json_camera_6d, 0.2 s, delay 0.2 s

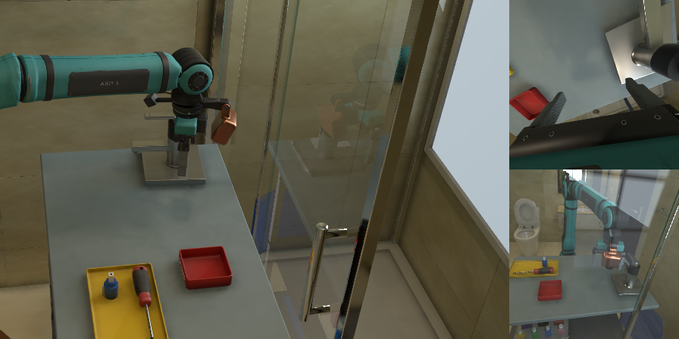R -164 -32 1939, -11 81 58, -2 -58 81, 110. Base. Camera 2104, 11 -81 -58
{"arm": {"position": [-0.164, -0.032, 1.939], "rotation": [-0.994, -0.080, -0.076, -0.015, -0.584, 0.812], "gripper": 0.110}, "base": [0.000, 0.000, 0.000]}

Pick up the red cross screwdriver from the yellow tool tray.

{"arm": {"position": [-0.173, -0.004, 1.918], "rotation": [-0.988, -0.087, 0.130, 0.156, -0.561, 0.813], "gripper": 0.073}, "base": [0.000, 0.000, 0.000]}
